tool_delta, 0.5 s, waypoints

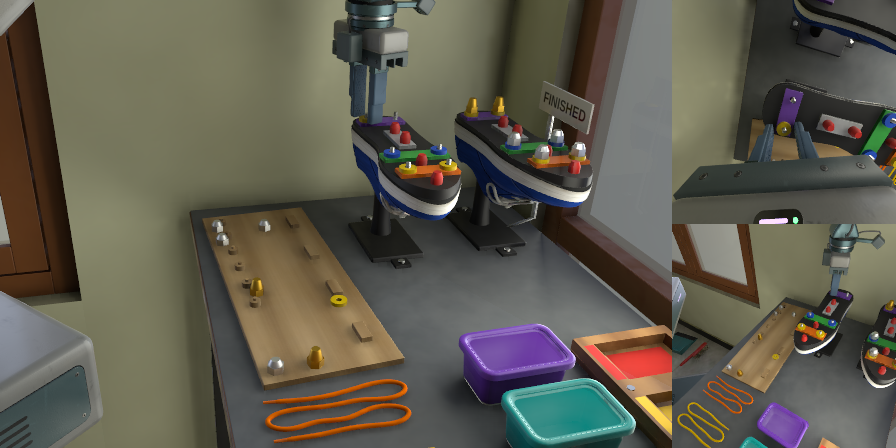R 53 281 935, 1 100 0, 58 0 -82, 29. Base. Camera 1229, 1 44 90, 100 -3 0

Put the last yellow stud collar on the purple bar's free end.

R498501487500500499498 B500500500
